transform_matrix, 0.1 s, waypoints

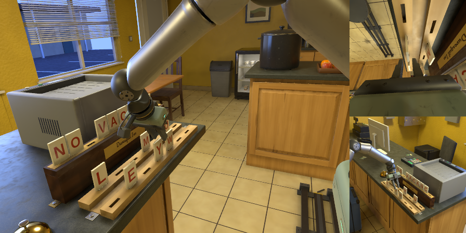R 611 12 97, 1 -54 -84, 100 0 1, 24. Base. Camera 253 573 405, 44 -83 -35, -89 -45 -7
matrix: 0.001 1.000 0.010 0.611 0.839 0.005 -0.544 0.012 -0.544 0.009 -0.839 0.097; gripper: 0.024
base: 0.000 0.000 0.000

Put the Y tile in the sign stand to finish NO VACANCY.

matrix: -0.001 1.000 0.007 0.613 0.838 0.005 -0.545 0.017 -0.545 0.005 -0.838 0.063; gripper: 0.025
